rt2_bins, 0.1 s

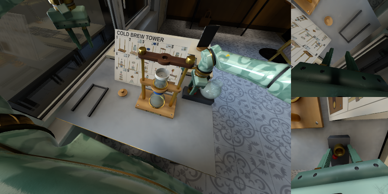R 616 -87 62, 0 0 -100, 96 26 0, 51. L 478 431 283, 0 0 -100, -60 80 0, 38. Base. Head 22 57. Camera 189 27 511, 51 21 -84, 38 -92 0

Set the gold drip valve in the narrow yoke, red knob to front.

0 128 128 127 128 128 128 138 128 128 128 128 128 128 166 128 128 128 128 128
